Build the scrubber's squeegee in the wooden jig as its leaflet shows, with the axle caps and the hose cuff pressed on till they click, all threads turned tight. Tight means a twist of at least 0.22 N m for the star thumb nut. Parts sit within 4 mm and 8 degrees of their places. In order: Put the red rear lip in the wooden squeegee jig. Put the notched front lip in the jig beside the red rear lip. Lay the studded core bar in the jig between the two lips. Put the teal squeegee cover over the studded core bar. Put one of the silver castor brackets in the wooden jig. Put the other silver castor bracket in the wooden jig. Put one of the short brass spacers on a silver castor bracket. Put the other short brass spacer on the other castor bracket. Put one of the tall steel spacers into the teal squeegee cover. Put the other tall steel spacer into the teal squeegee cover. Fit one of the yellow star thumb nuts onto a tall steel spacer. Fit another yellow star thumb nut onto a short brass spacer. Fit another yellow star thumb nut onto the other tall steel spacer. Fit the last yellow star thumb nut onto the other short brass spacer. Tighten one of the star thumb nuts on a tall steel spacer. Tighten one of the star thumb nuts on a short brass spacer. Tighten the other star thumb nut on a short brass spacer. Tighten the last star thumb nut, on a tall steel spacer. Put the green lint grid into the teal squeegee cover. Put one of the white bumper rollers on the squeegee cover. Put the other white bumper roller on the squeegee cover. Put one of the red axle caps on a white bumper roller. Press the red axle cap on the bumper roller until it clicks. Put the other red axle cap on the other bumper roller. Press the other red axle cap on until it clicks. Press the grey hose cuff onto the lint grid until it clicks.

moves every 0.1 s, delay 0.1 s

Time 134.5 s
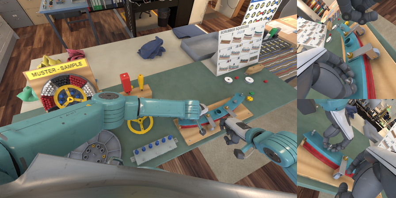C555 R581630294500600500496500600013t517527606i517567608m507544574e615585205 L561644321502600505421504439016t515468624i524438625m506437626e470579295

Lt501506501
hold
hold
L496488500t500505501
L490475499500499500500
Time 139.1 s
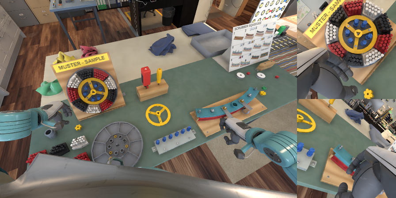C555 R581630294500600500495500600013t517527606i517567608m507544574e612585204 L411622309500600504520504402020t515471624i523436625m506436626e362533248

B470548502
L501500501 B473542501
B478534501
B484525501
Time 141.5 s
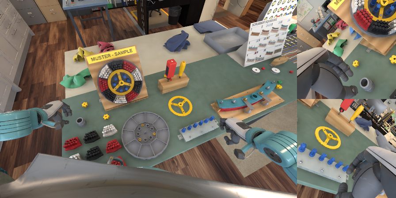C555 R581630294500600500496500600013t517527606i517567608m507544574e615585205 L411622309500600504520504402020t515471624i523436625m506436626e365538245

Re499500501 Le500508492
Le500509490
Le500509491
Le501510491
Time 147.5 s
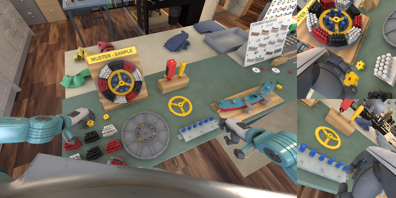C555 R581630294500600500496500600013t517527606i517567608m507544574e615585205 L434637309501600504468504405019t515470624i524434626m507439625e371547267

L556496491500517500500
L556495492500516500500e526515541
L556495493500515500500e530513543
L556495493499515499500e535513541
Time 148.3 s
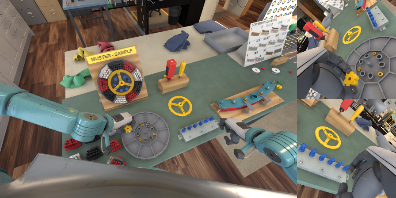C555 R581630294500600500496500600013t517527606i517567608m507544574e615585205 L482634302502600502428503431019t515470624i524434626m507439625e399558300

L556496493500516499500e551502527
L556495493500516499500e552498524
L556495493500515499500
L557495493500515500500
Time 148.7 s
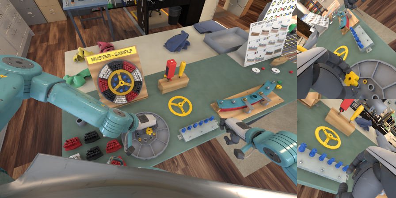C555 R581630294500600500496500600013t517527606i517567608m507544574e615585205 L506632299503600502414504449019t515470624i524434626m507439625e422557311

L556495493500515500500t503483495i498512496
L556494493500515499500e555488508
L556495494500516499500
L554496494500515500500
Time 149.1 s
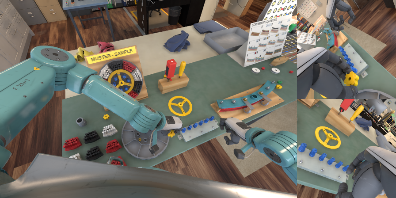C555 R581630294500600500496500600013t517527606i517567608m507544574e615585205 L530630296503600501405504470019t516471624i524434625m507439625e446553314

L547496494500513500500
L536496495500510499500
L520497498500506499500
L507499500
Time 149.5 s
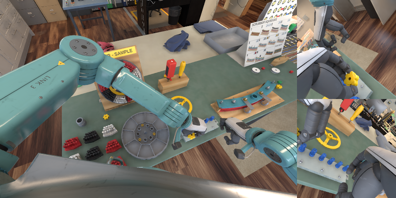C555 R581630294500600500496500600013t517527606i517567608m507544574e615585205 L548628294503600501401503487019t516471624i524434625m507439625e461548312

hold
hold
B500499500
B501495503
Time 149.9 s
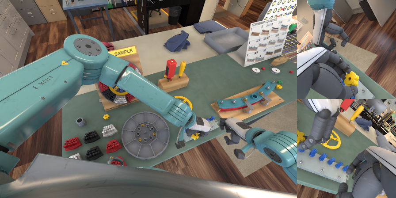C555 R581630294500600500496500600013t517527606i517567608m507544574e615585205 L549628294504600501401504488019t516471624i524434625m507439625e461548312

B503488508
B505480513
B506471518
B508463523
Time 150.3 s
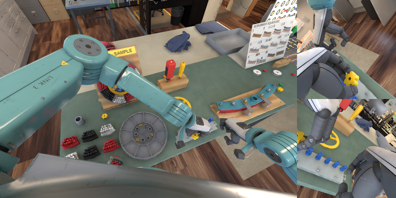C555 R581630294500600500496500600013t517527606i517567608m507544574e615585205 L549628294504600500401504488019t516471624i524434625m507439625e462549312

B510456527
B512451531
B513446535
B514441538
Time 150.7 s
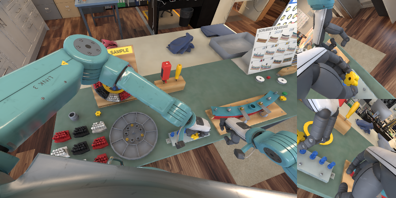C555 R581630294500600500496500600013t517527606i517567608m507544574e615585205 L549628294504600500401504488019t516471624i524434625m507439625e461549312

B515437540
B516435541
B516433542
B516433542
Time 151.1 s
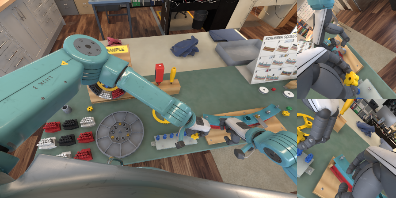C555 R581630294500600500496500600013t517527606i517567608m507544574e615585205 L549628294504600501401504488019t516471624i524434625m507439625e461549312

B516434542
B516436541
B515439539
B514442537
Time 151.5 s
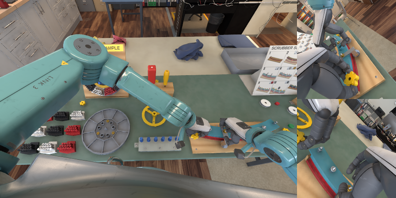C555 R581630294500600500496500600013t517527606i517567608m507544574e615585205 L549628294504600501401504488019t516471624i524434625m507439625e461549312

B513447534
B511453530
B509460526
Li497513496m500504499 B508467521
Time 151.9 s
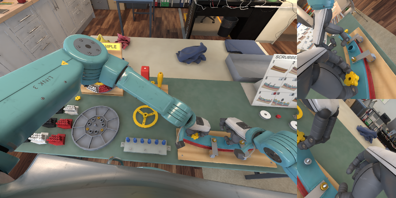C555 R581630294500600500495500600013t517527606i517567608m507544574e614585205 L549628294503600500401504488019t516471624i524434625m507439625e461549312

B506474516
B504482511
B502491506
hold
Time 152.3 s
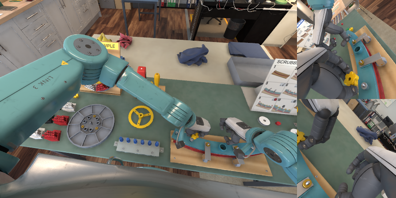C555 R581630294500600500495500600013t517527606i517567608m507544574e614585205 L548628294503600500401503488019t516471624i524434625m507439625e460548312

hold
hold
hold
hold
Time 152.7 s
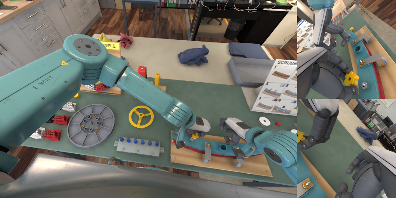C555 R581630294500600500496500600013t517527606i517567608m507544574e615585205 L549628294504600501401504488019t516471624i524434625m507439625e461549312

hold
hold
L501509499e499513498
L502516498500499500500e499525495
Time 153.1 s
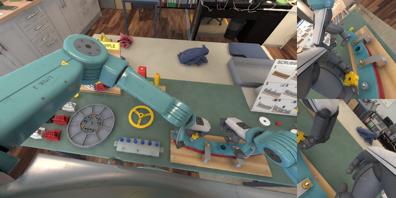C555 R581630294500600500496500600013t517527606i517567608m507544574e615585205 L549629294504600501401504488019t516471624i524434625m507439625e461550312

L501513499e498519496
L500505500e499507498
Le500502500
hold
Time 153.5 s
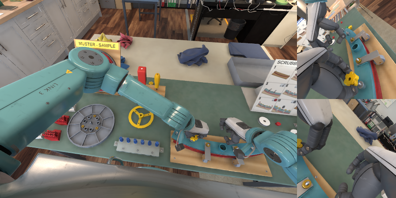C555 R581630294500600500496500600013t517527606i517567608m507544574e615585205 L549633293504600501401504487019t516471624i524434625m507439625e460555311

L501500501
L502505502e499509497
L504510501e497517495
L503511501e497519494
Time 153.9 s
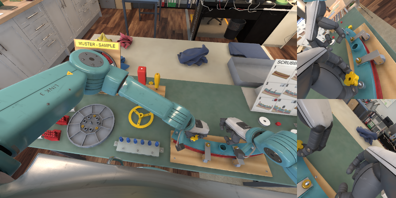C555 R581630294500600500496500600013t517527606i517567608m507544574e615585205 L550635294504600501401504487019t516471624i524434625m507439625e460559310

L501509501e497514496
L500505501e497510497
L500503501e497508498
L500501500
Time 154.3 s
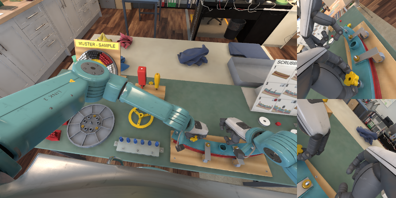C555 R581630294500600500496500600013t517527606i517567608m507544574e615585205 L550637294504600500401504487019t516471624i524434625m507439625e459564308

L499501500
L499501499
L500501498
L501501498
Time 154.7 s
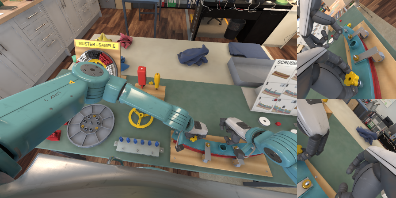C555 R581630294500600500496500600013t517527606i517567608m507544574e615585205 L550638294504600501401504487019t516471624i524434625m507439625e459564308

L502501500
hold
L500501500
L500502500t501482495
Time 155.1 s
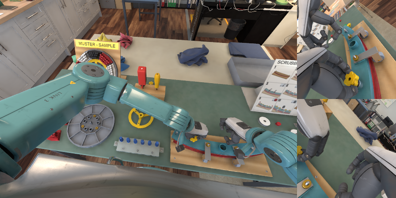C555 R581630294500600500496500600013t517527606i517567608m507544574e615585205 L551638294504600501401504487019t516471624i524434625m507439625e459565308

L500503500
L500502500
hold
hold
Lt501491497i499506498m500502499
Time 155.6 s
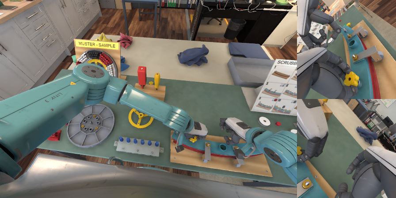C555 R581630294500600500496500600013t517527606i517567608m507544574e615585205 L551639294504600501401504487021t515473624i524433626m507439625e459565308

Lt500500499i500500501m500501500
Lt500501500i500499500m500499500
Lt500501500i500499500m500498500
Lt500501500i500498499m500497500
Lt500502500i500497500m500496500
Lt500508500i500492500m500487500
Lt500507500m500486500
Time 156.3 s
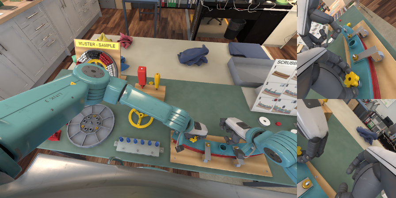C555 R581630294500600500496500600013t517527606i517567608m507544574e615585205 L551639294504600501401504487030t515476624i524429625m506433625e459565308

Lt500504500i500497500m500492500
Li500501500m500499500
Lm500502500
hold
hold
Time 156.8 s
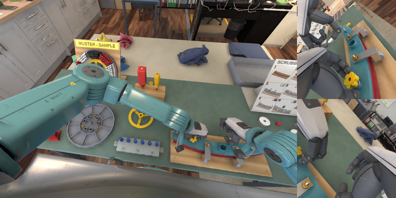C555 R581630294500600500496500600013t517527606i517567608m507544574e615585205 L551639294504600501401504487039t515480624i524426625m506426625e459565308

L500491500
L500482500
L500479500
L500482500
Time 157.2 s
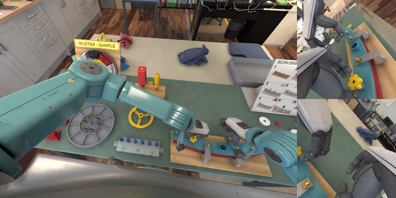C555 R581630294500600500496500600013t517527606i517567608m507544574e615585205 L551633294504600501401504487039t515480624i524426625m506426625e458562309

L500489500
hold
hold
hold
L500500500e497507498
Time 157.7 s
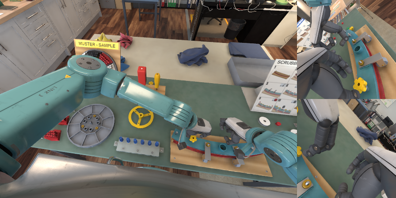C555 R581630294500600500496500600013t517527606i517567608m507544574e615585205 L551630294504600501401504487039t515480624i524426625m506426625e458560310

Le491523493
Le488536487
Le488540482
Le491540479
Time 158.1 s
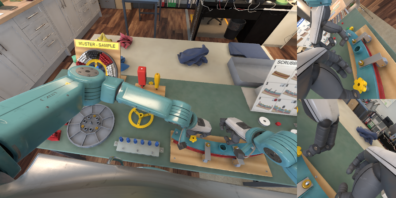C555 R581630294500600500496500600013t517527606i517567608m507544574e615585205 L551630294504600500401504487039t515480624i524426625m506426625e454573305

Le494539475
Le497537472
Le500534469
Le503533467
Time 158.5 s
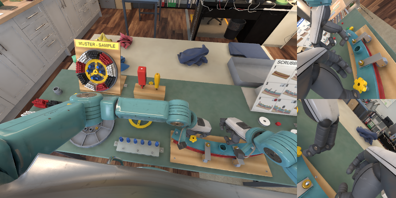C555 R581630294500600500496500600013t517527606i517567608m507544574e615585205 L551630294504600500401504487039t515480624i524426625m506426625e453589294

Le506530465
Le509527463
Le512523461
Le515519459
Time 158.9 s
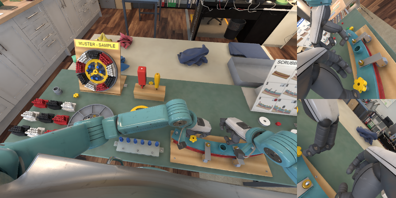C555 R581630294500600500496500600013t517527606i517567608m507544574e615585205 L551630294504600500401504487039t515480624i524426625m506426625e456600278

L500500500e514513465
Le508506481
hold
L500500501
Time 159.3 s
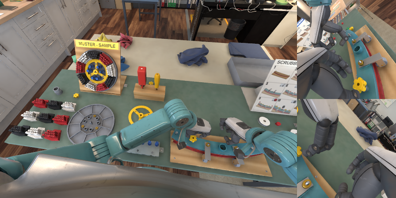C555 R581630294500600500496500600013t517527606i517567608m507544574e615585205 L550630294504600500401504487039t515480624i524426625m506426625e460604269

L500500500
L499500500500499500500t500501500i500498500m500498500
L489500502500495500500t500503500i500497500m500497500e487502503
L473502506499489501500e473505504
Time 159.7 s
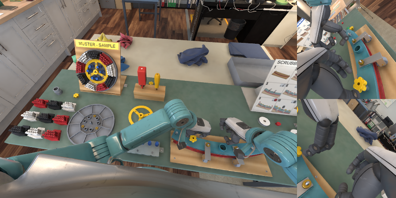C555 R581630294500600500496500600013t517527606i517567608m507544574e615585205 L550630294504600501401504486040t515481624i524425625m506425625e458604269

L458503511499483501500m500499500e464509496
L449503513499479501500
L446503513499477501500
L445503513498476501500e459506484
